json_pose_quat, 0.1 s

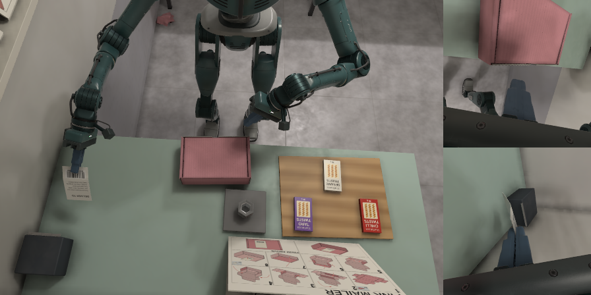R 650 -461 175, 82 -21 -54, 55 1 84, 0. L 452 44 148, 15 -58 -80, -3 -81 58, 0. Base. Camera 920 -17 1063, -38 -2 -93, -6 100 0
{"right": {"position": [0.650, -0.461, 0.175], "rotation": [0.401, 0.651, 0.586, 0.268], "gripper": 0.000}, "left": {"position": [0.452, 0.044, 0.148], "rotation": [0.304, 0.949, 0.009, 0.077], "gripper": 0.000}, "base": [0.000, 0.000, 0.000]}

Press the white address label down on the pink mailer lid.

{"right": {"position": [0.626, -0.401, 0.179], "rotation": [0.400, 0.650, 0.585, 0.275]}, "left": {"position": [0.472, 0.044, 0.148], "rotation": [0.304, 0.949, 0.009, 0.079]}}
